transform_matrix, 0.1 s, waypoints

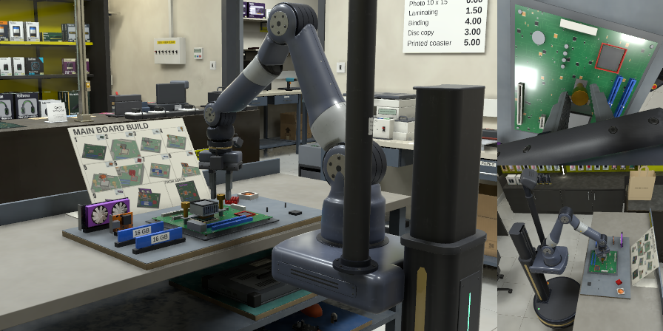R 495 14 93, 0 0 -100, -86 -51 0, 31. Base. Camera -766 1138 469, 71 -69 -17, -70 -72 0
matrix: 0.506 -0.863 -0.002 0.495 -0.863 -0.506 -0.001 0.014 0.000 0.002 -1.000 0.093; gripper: 0.031
base: 0.000 0.000 0.000

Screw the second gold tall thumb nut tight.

matrix: 0.924 -0.381 -0.007 0.495 -0.381 -0.924 -0.004 0.014 -0.005 0.006 -1.000 0.093
